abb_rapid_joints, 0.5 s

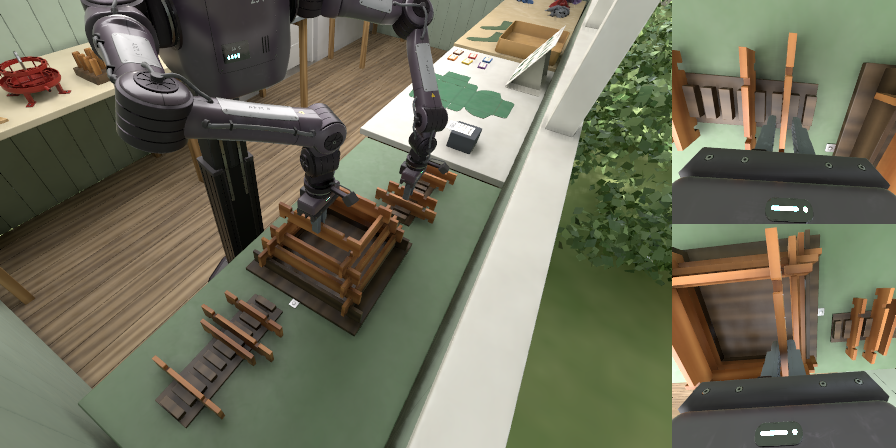R joints 85 18 -108 96 -71 -6 -26, 424 -33 218, 0 0 -100, 24 -97 0, 9. L joints 73 59 -120 83 -45 -4 -50, 419 386 79, 0 0 -100, 24 -97 0, 22. Torso joints 930. Base. Camera 854 -426 850, -47 50 -73, 69 72 5
T_ROB_R: MoveAbsJ [85.3,18.0,-107.6,96.0,-71.1,-6.4,-26.5], vmax, fine, tool0;
T_ROB_R: g_MoveTo 9.3;
T_ROB_L: MoveAbsJ [73.3,58.6,-119.7,83.4,-45.3,-4.2,-50.4], vmax, fine, tool0;
T_ROB_L: g_MoveTo 22.3;
Set_torso [930.1];
Set_base [0.0,0.0,0.0];

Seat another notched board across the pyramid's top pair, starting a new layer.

T_ROB_R: MoveAbsJ [85.3,18.4,-107.7,96.1,-71.0,-6.5,-26.7], vmax, fine, tool0;
T_ROB_R: g_MoveTo 0.3;
T_ROB_L: MoveAbsJ [73.3,58.6,-119.6,83.6,-45.4,-4.3,-50.3], vmax, fine, tool0;
Set_base [0.2,0.0,0.0];
